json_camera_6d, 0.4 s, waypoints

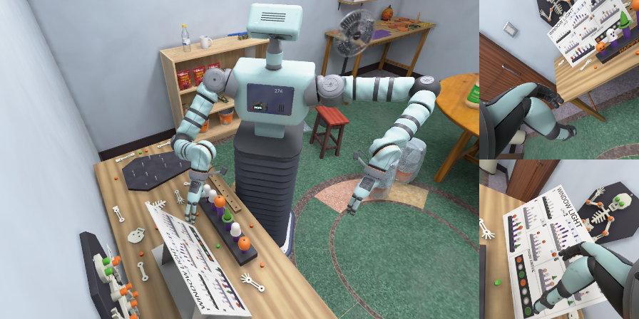R -145 177 929, 1 76 65, -36 61 -71, 81, tips 13 -11 103, 20 89 104, 5 89 105. L 386 156 895, 1 76 65, 62 -52 59, 45, tips 13 -10 104, 20 -68 106, 5 -68 105. Base. Camera 957, -2 -76 -65
{"right": {"position": [-0.145, 0.177, 0.929], "rotation": [0.932, 0.228, -0.283, -0.363, 0.607, -0.707], "gripper": 0.081, "thumb": [0.013, -0.011, 0.103], "index": [0.020, 0.089, 0.104], "middle": [0.005, 0.089, 0.105]}, "left": {"position": [0.386, 0.156, 0.895], "rotation": [-0.786, -0.395, 0.476, 0.618, -0.517, 0.592], "gripper": 0.045, "thumb": [0.013, -0.010, 0.104], "index": [0.020, -0.068, 0.106], "middle": [0.005, -0.068, 0.105]}, "base": [0.000, 0.000, 0.000]}

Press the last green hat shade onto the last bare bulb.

{"right": {"position": [-0.144, 0.177, 0.931], "rotation": [0.932, 0.228, -0.283, -0.364, 0.607, -0.707], "gripper": 0.081, "thumb": [0.013, -0.010, 0.103], "index": [0.020, 0.089, 0.104], "middle": [0.005, 0.089, 0.105]}, "left": {"position": [0.386, 0.156, 0.895], "rotation": [-0.786, -0.394, 0.476, 0.618, -0.517, 0.592], "gripper": 0.045, "thumb": [0.013, -0.010, 0.105], "index": [0.020, -0.068, 0.106], "middle": [0.005, -0.068, 0.106]}, "base": [0.000, 0.000, 0.000]}
